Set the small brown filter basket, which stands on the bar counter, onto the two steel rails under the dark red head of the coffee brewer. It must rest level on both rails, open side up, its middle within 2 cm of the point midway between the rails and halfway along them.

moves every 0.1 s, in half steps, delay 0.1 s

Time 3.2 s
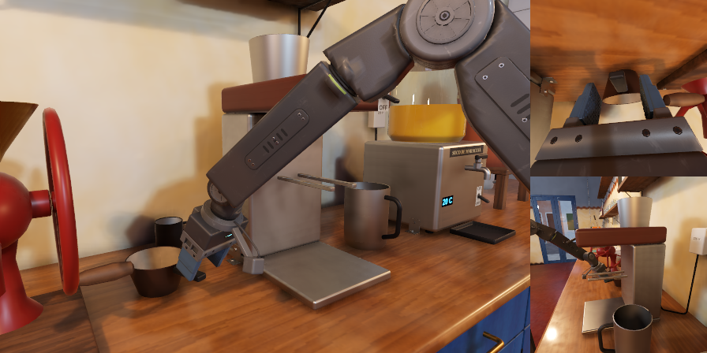C510 R465565393459587528443500418056

R488532508
R493520507
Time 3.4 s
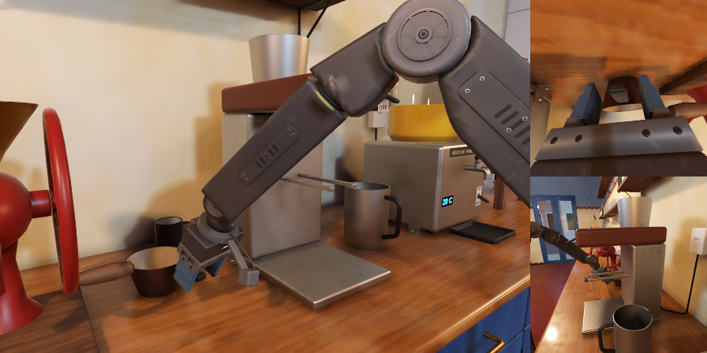C510 R463572395459587528443500418050

hold
R500502500
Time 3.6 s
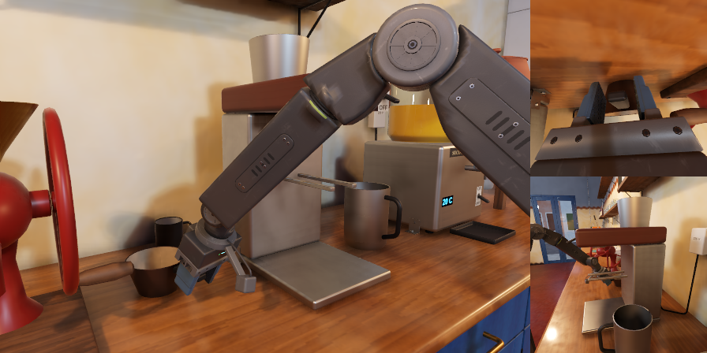C510 R462574396459587528443500418042

hold
hold
R500500500500500500460
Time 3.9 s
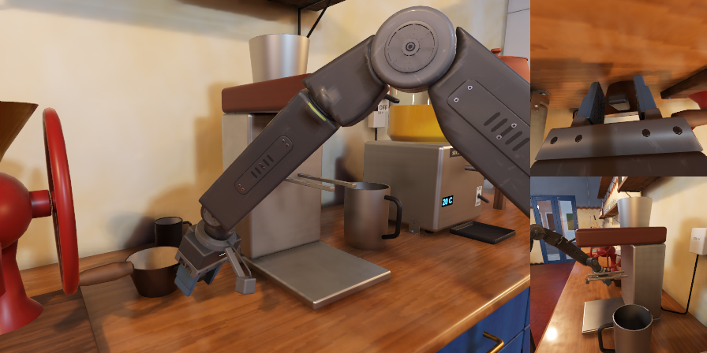C510 R462575396459587528443500418042

R500500500500500500460
R500500500500500500460
hold
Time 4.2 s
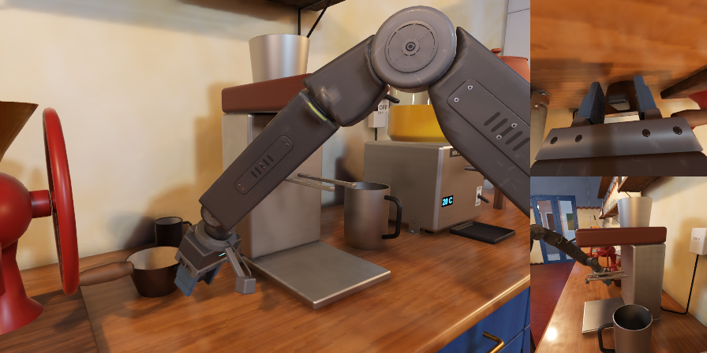C510 R462575396459587528443500418038

R500500500500500500467
hold
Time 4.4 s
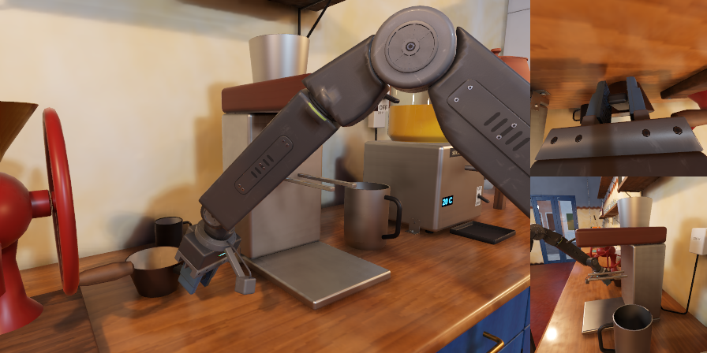C510 R462575396459587528443500418024

hold
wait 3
R502488502500504500500
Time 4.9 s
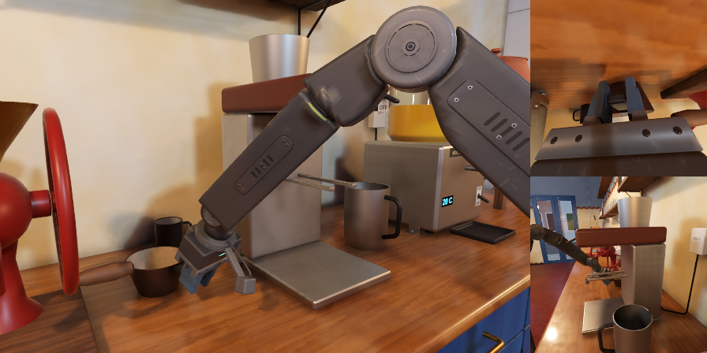C510 R462575396459587528443500418021

R507472505500506500500
R517446505502510502500
